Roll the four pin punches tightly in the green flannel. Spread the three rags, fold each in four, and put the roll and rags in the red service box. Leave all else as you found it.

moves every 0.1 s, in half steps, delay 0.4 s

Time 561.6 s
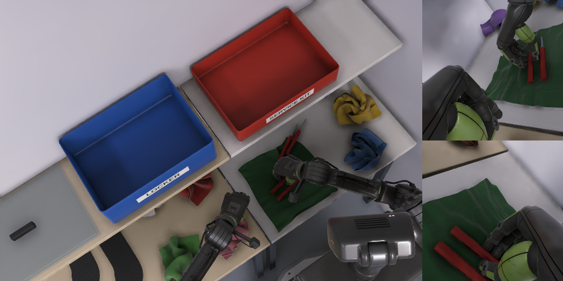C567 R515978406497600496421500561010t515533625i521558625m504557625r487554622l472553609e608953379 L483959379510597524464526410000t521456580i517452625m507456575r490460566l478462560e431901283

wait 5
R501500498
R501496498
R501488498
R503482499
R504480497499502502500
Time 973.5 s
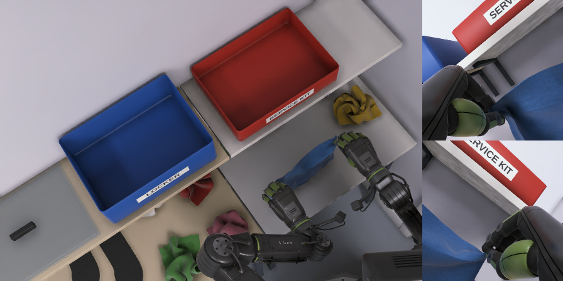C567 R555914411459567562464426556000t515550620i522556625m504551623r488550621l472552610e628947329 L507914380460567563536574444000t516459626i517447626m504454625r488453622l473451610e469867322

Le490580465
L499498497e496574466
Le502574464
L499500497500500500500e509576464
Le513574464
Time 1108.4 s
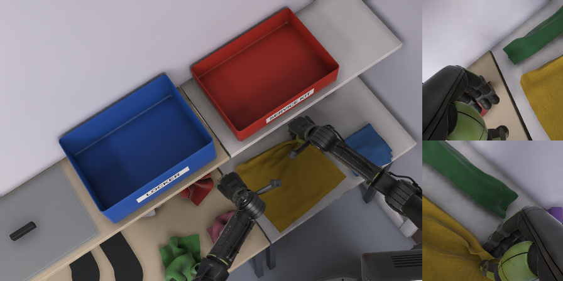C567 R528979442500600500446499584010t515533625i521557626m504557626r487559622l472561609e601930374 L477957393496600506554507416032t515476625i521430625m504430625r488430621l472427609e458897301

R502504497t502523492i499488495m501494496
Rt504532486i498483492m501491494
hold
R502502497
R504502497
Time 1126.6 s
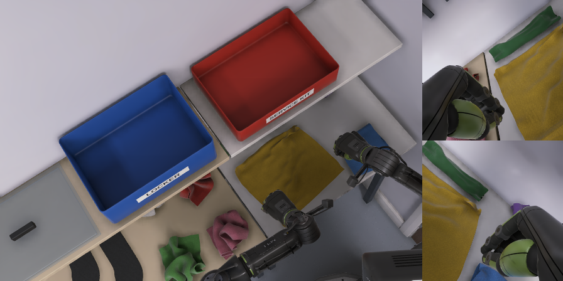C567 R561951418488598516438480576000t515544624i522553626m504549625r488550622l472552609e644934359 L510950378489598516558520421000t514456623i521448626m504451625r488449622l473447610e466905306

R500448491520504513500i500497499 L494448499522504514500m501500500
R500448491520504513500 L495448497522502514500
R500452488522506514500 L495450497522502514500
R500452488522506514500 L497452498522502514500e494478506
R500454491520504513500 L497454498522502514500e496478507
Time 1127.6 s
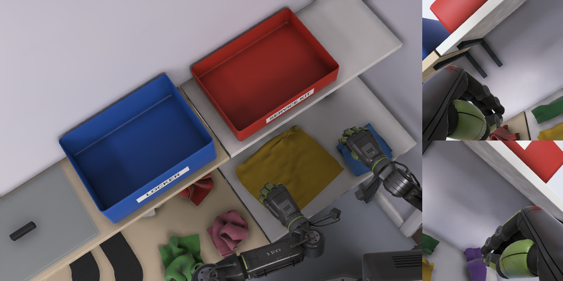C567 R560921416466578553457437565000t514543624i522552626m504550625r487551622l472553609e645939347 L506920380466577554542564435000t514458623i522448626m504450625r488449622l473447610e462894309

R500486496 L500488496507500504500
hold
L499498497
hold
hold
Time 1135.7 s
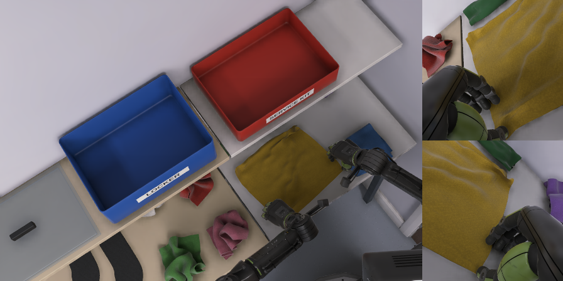C567 R561978418500600500434500575032t515523625i521570626m504570625r487570622l473573609e641936359 L513976375500600500566500425032t515477624i521430626m504430625r487430622l472427609e473916304

R499502497 L499502497
R501502498 L499502497
R501504498t500501500 L499504497
L499504497
hold
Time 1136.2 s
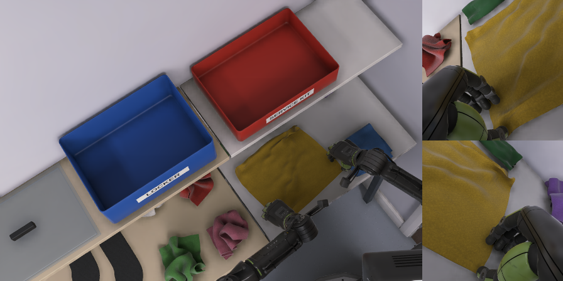C567 R561979419500600500434499575032t515523625i521570626m504570625r487570622l473573609e641936359 L512977375500600500566500425032t515477624i521430626m504430625r487430622l472427609e473916304

Lt501499500
Ri500500499
L499504497i499500499
Rt500501499
Li499499500
R501502498500500500500t500506500i500497501m500495500r500494500l500495500 Lt500495500i500503500m500504500r500505500l500505500
Rt500504501 Lt500496500
R501502498i500496500m500495500r500494500l500495500 Lt500496500i501504500m500504500r500505500l500505500
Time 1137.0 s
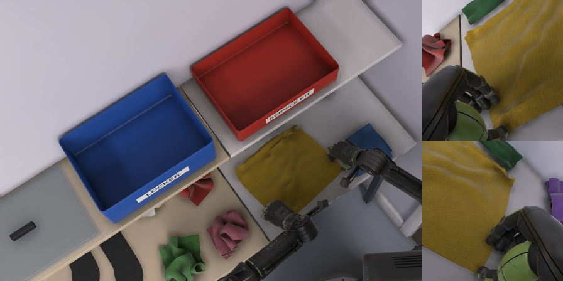C567 R561979419500600500434500575031t515523624i521570625m504570625r487570622l473573609e641936359 L512978375500600501566501425031t515476624i521431625m504430625r487430622l472427609e473916304

Rt500505500i500494500m500495500r500494500l500495500 Lt500496500i500503500m500504500r500506500l500506500
Rt500506500i500494500m500495500r500494500l500495500 L499502497i500503500m500504500r500505500l500506500
Ri500495500m500495500r500494500l500495500 Lt500496500i500504500m500504500r500506500l500506500
Rt500506500i500494500m500495500r500494500l500495500 Lt500496500m500504500r500506500l500506500
Rt500506500i500494500m500495500r500494500l500495500 L499504497t501496500i500504500m500504500r500506500l500506500
Rt500506500i500494500m500494500r500494499l500495500 Lt501496500i500504500m500504500r500506500l501506500
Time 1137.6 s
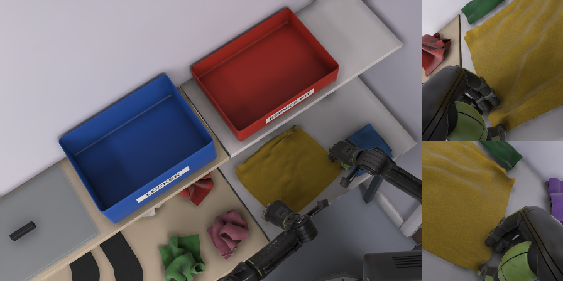C567 R561979419500600500434500575024t515526625i521567625m504564625r487564622l472567609e641936359 L513978375500600500566500425025t515473624i521434625m504434625r487435622l472433609e473916304

Rt500506500i500493500m500494500r500494499l500495500 Lt501496500i500504500m500504500r500506500l501506500
R500502496t500506500i500493500m500494500r500494500l500495500 Lt500496500i500504500m500504500r500506500l500506500
Rt500507500i500493499m500494500r500495500l500495500 L497502496t500495500i500504500m500504500r500506500l500506500
Rt500508499i500493498m500494499l500495500 Lt500495500i500505500m500504500
R501504498t501507499i500495499m500498500l500495500 Lt501494500i500505500m500505500
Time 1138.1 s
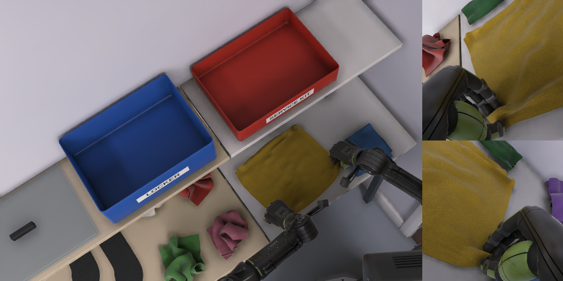C567 R561979419500600500434500575008t515534625i521558626m504557626r487555622l472559609e641936359 L513978375500600501566500425014t514469624i521439625m504440625r487444622l472442610e473916304

Rt502515495i499489496m501497498 L499504497t501494500i500505500m500505500
Rt503525490i498484494m501495497 Lt501494500i500506500m500505500
R501502498t504533484i497480491m501492495 Lt501496500i500507499m500506500
L500504496t501497499i500507498m501501499
R501502498 L500504496t502483495i499508497m501505498
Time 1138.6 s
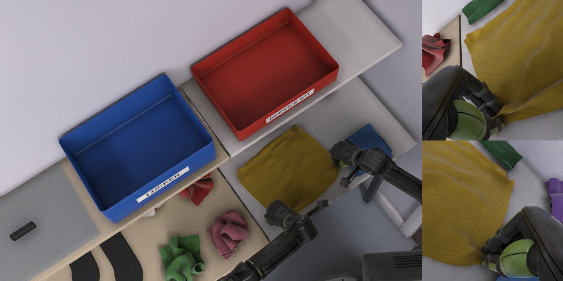C567 R561978419500600500434500575000t514539626i522552626m504548626r487547621l472551609e641936359 L512978375500600501566501425003t514463625i521445626m504447625r487452622l472451610e473916304

Lt503472490i498513495m501508496
R502502497 Lt504464484i498517492m501511495
Li498518492
hold
R501504498
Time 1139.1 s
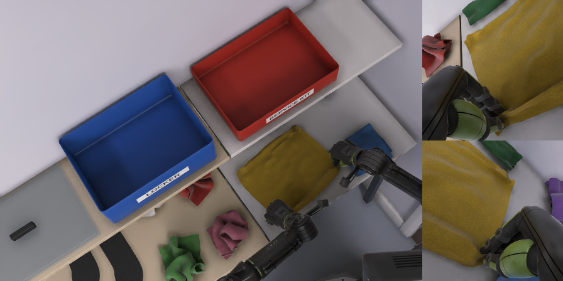C567 R561979419500600500434500575000t514542625i522551626m504547624r487547621l472549609e641936359 L512977375500600501566501425001t514464626i522448626m504448626r487453622l472451610e473916304

hold
hold
L499502497
hold
L499504497
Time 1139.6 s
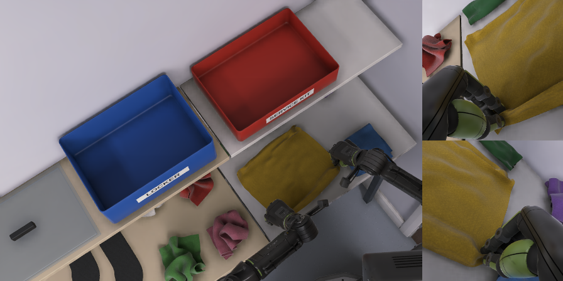C567 R561979419500600500434499575000t514542625i522551626m504547624r487547621l472549609e641936359 L512977375500600501566501425000t516462626i524448626m505448627r487453622l472451610e473916304

hold
hold
R502502497
hold
R501504498
L500502496
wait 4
R502490497 L499490497
R502476497 L498476499500502500500
R499456497502502501500 L497458501502504501500
R498444495503502502500 L498446499503506502500
R498440495504502505500 L496438500504506505500
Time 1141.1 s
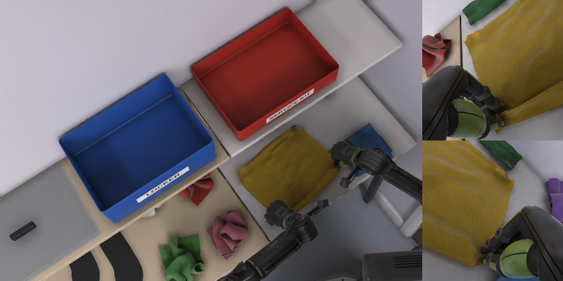C567 R561979419500600500434499575000t514542625i522551626m504547624r487547621l472549609e641936359 L512977375500600501566501425000t516462626i524448626m505447627r487453622l472451610e473916304

R498440495506502506500 L495440502506504506500e485472510
R498440495509504508500 L495442504509504508500
R500440496513504510500 L494442503511504509500
R500440496516504512500 L494442503515504511500
R499440493518504512500 L494440503518506512500
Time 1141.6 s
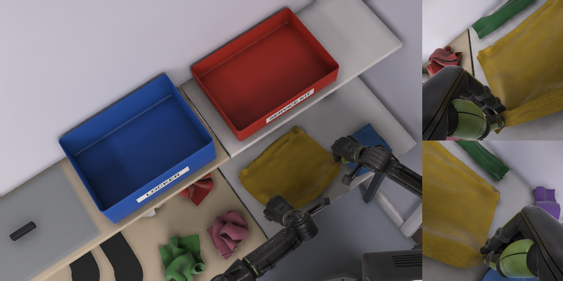C567 R561968418498600502435497576000t513543625i522552626m504547624r487547621l472549609e642934360 L512966376498600503563503422000t516462626i524448626m505447627r487453622l472451610e470913305

R499442493517504514500 L491442504518506512500e488476505
R498442495517504514500 L491444504518504512500e489474508
R498444495519506515500 L493444505520504513500
R499444493519506515500 L494444503519504515500
R500446491520504513500 L493448501519502515500
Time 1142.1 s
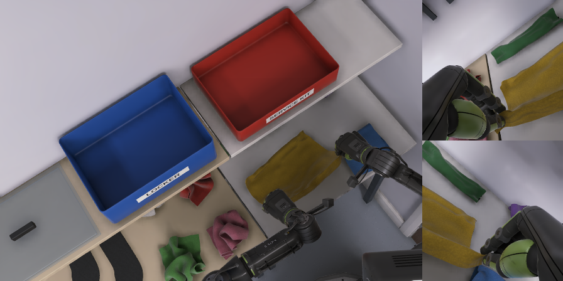C567 R561950418487598517439479576000t513543625i522551626m504547624r487547621l472549609e645934359 L510949378488598517558521421000t516462626i524448626m505447627r487453622l472451610e467907306

R500450491520504513500 L496450500520502513500
R500452491520506513500 L497452498520504513500e492480502
R500452491520506513500 L497452498520504513500e492478502
R499454490520504513500 L494452499520502513500e495486502
R500456491520504513500 L495454497522502514500e496486503
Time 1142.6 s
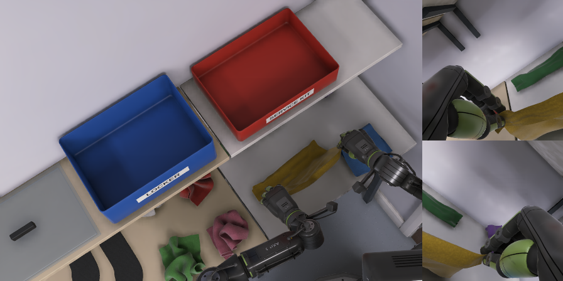C567 R560935417475590535447457573000t513543625i522551626m504547624r487547621l472549609e647935355 L507934380476591535551542425000t516462626i524448626m505447627r487453622l472451610e464901307

R500454491520504513500 L497454496523502513500e495484504
R500454491523504513500 L499454497521500512500
R499456493523502513500 L499454497520500513500
R499456493520500513500 L497454496520500513500
R501464494516500512500 L498464495516500512500
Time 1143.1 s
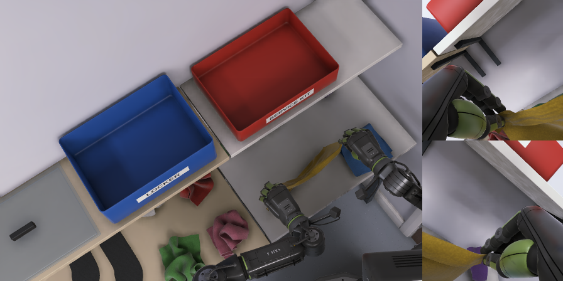C567 R560923416467580550456440567000t513543625i522551626m504547624r487547621l472549609e646938348 L506922381467580551543560433000t516462626i524448626m505447627r487453622l472451610e462896308

R500474496512500507500 L500474496514500508500
R499486497507500504500 L501486498
hold
hold
hold
